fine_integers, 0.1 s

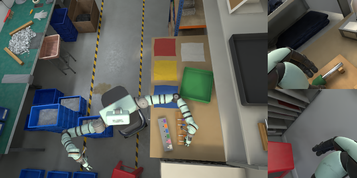R 378 -423 197, 0 0 -100, 100 0 0, 81, tips 13 -10 103, 18 89 104, 3 90 105. L 624 388 31, -5 -17 -98, -86 50 -4, 27, tips 13 -20 105, 17 -59 106, 3 -59 105. Base. Camera 565 115 1592, -38 7 -92, 47 87 -13
37843,-42347,19694,-22207,-22190,10,8060,1259,-1033,10330,1784,8897,10429,338,8962,10529,62357,38793,3150,14963,-26061,1885,2675,1256,-1955,10460,1730,-5902,10560,319,-5878,10489,0,0,0

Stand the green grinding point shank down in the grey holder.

37831,-42356,19701,-22199,-22182,-3,8060,1258,-1031,10331,1784,8896,10429,337,8960,10529,62194,38713,2840,15049,-26004,1883,2706,1246,-1966,10460,1733,-5896,10562,316,-5873,10492,-3,2,1
